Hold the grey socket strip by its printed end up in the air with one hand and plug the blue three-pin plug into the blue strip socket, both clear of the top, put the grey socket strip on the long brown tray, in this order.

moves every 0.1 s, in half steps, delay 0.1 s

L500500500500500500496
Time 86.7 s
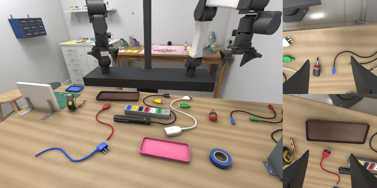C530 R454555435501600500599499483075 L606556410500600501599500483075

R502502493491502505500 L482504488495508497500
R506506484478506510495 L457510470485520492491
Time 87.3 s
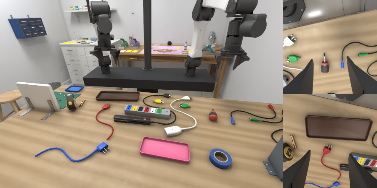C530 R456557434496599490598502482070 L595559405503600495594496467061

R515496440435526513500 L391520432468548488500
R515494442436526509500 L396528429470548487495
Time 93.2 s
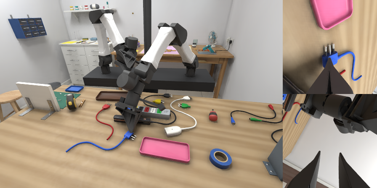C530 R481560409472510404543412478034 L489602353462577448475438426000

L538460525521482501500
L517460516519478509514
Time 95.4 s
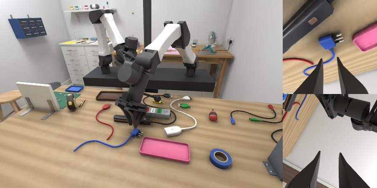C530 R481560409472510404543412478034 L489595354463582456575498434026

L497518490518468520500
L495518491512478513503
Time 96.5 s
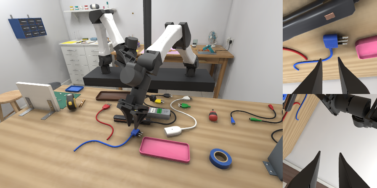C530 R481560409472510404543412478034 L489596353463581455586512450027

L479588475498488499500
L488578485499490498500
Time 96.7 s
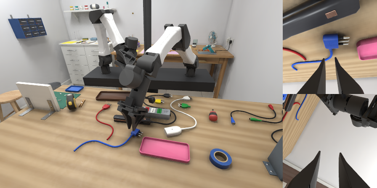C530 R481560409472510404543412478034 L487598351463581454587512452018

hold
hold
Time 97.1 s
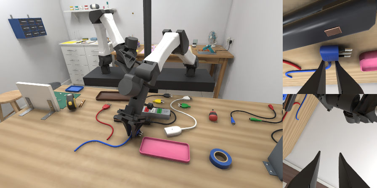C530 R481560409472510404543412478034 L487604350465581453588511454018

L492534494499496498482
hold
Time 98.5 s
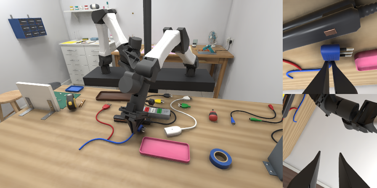C530 R488560404472510404543412478034 L490600353469584456589510455006

R563514458 L499286527496522524500
R565512456503502505500 L506312531498528530500
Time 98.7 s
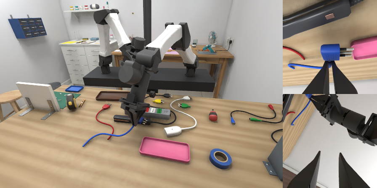C530 R492560401472511405543413478034 L490590354468584457588511455006

R569510455 L513348534501534535500
R574510453505498505500 L520384534504540538500
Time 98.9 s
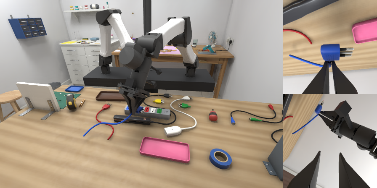C530 R497560398472511405543413477034 L490577356461582457586515450006

R576512451505494505500 L526416536507544540500
R566516445508494506500 L527436538507548542500
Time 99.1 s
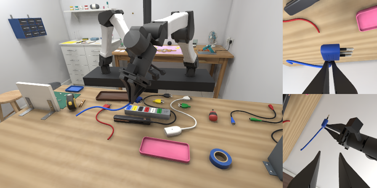C530 R503560393472511405543413477034 L491566358450577461579523443006

R554520440508494508503 L521440540504550545500
R541520429506494507500 L517430539499550550500
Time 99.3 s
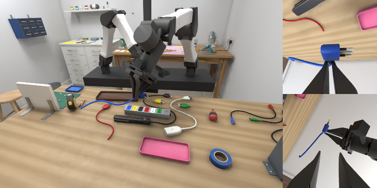C530 R506559391473511404543412478034 L494565359444576467575528440006

R529516422505494505500 L516418535496548553500
R509514419503498503500 L522416529491542550500
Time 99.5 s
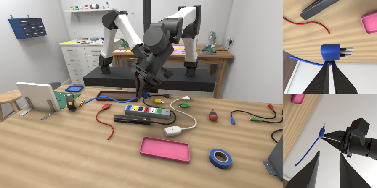C530 R510559387474511404543413478037 L496565362436573475567536435006

R499510426500500500500 L530422521489534544500
R498510445 L525436516
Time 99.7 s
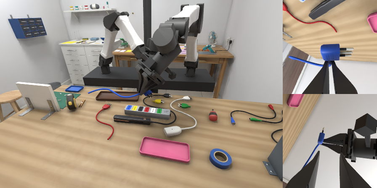C530 R511559381474511404543412478037 L498562364427566482557543430006

L516448512490518525500
R507510481
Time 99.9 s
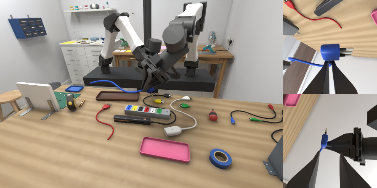C530 R510559376472511405542412477037 L502558365421560486549547427006

hold
L496466507
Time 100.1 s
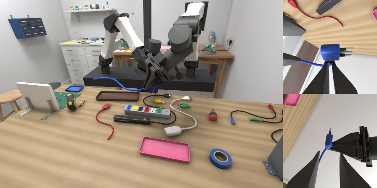C530 R509560375472512405543413477037 L502558365420558487547548426006

hold
hold
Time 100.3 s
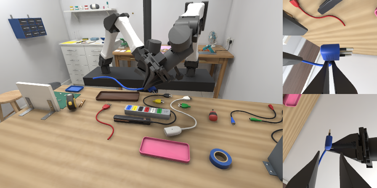C530 R510560375473512405543413477037 L502558365419557488545549425006

hold
hold
R511522470501498498493
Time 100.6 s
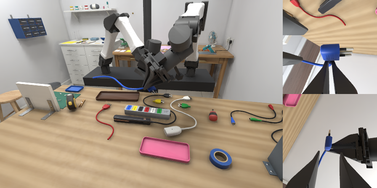C530 R510560375473512404543413477037 L501557365418557488545549425006

R510538452505500495492
R500546432
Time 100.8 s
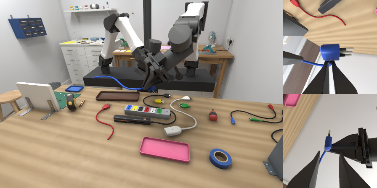C530 R510560375473512404543413477029 L501557365418557488545549425006

R488546426505504497500
R484540442
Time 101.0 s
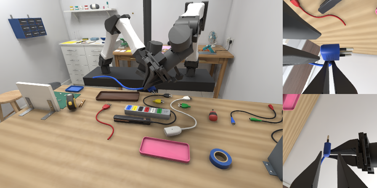C530 R510562369472512405541412477029 L501557365418557488545549425006

R490530463
hold
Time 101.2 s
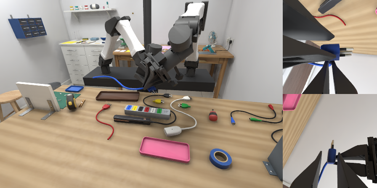C530 R508564366470513405540412475029 L501557365418557488545549425006

hold
hold
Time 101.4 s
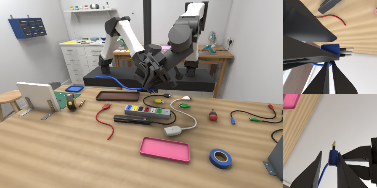C530 R508564365470513405540412475029 L501557365418557488545549425006

hold
R509516494504496501471
hold
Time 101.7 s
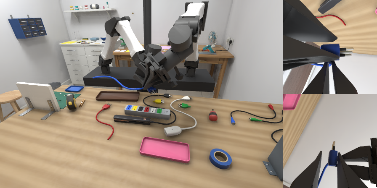C530 R508564365471513405540412475029 L501557365418557488545549425006

R505520495505498503500
R503522497
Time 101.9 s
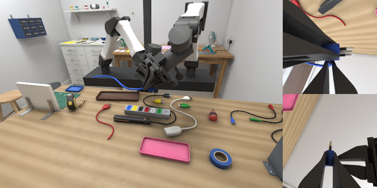C530 R508563364471513405539411476013 L502558365418557488545549425006

L499468504491504506516
hold
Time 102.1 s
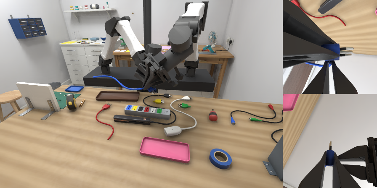C530 R508563364471513405539411476013 L502558365418557488545549425006

hold
hold
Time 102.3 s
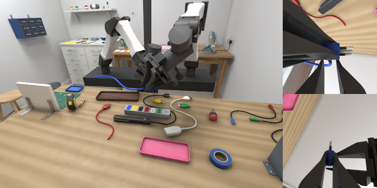C530 R508564365471513405540411476013 L502558365418557488545549425022

L505466505
L539454512489506499500
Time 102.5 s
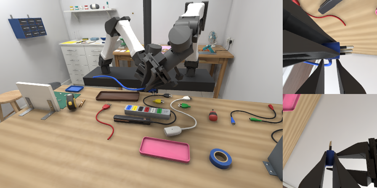C530 R508564365471513405540412476013 L502558365418557488545549425022

R501518498 L572446522487510491505
R485512506508502514500 L586460533483518484500
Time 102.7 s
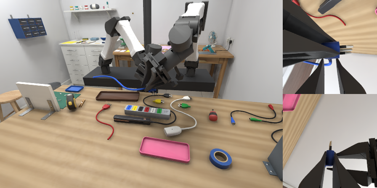C530 R508564365471513405540412476013 L502557365419557488544548424022

R465508516514504529500 L585482539477526477507
R452506521520504542500 L567508542472534474500
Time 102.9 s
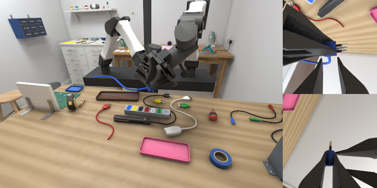C530 R508564365471513405542413475013 L510555367421560489544543421033

R443502526523504554500 L549532543469542469506
R437490529524504560500 L542554542468546467500
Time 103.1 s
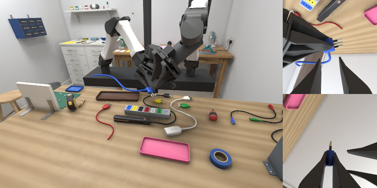C530 R507567366470515406548417472013 L512555369422562490541538417039

R436474525524502560500 L544564540470548465506
R438466525522502558500 L540568541470552465500
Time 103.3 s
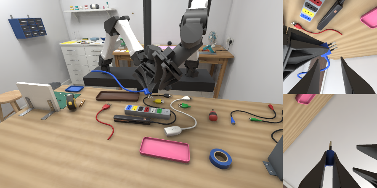C530 R503568368468517407560428466013 L515561371427568494534529410045

R436468525524502560500 L536570540472556466506
R437474527526500559500 L536576540477558467500
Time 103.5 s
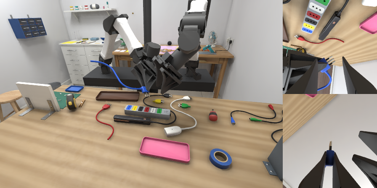C530 R501566369467517407566434465013 L517565373430571497528524407051

R436482530527500561500 L538584540481560468506
R436484532529500563500 L540586539483562469500
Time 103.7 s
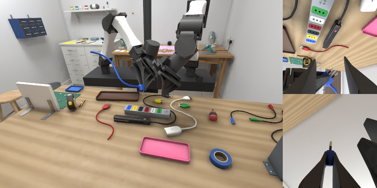C530 R498565370466518408574444462013 L519569375435576501518517403057

R437482529529500563500 L539588537483562469505
R439478527529500563500 L529590523481558474500
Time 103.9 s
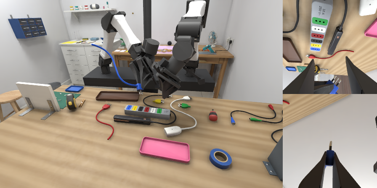C530 R496565372465519408580456460013 L521572377439579505507511401062

R439474527529500561500 L517594510476554480500
R442468524526500559500 L514610515485544483500
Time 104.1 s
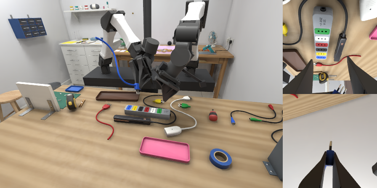C530 R493566373463520409586469459013 L523577379444582508496507400062

R446464521522500552500 L513624524494532485500
R457462516517500541500 L512610522
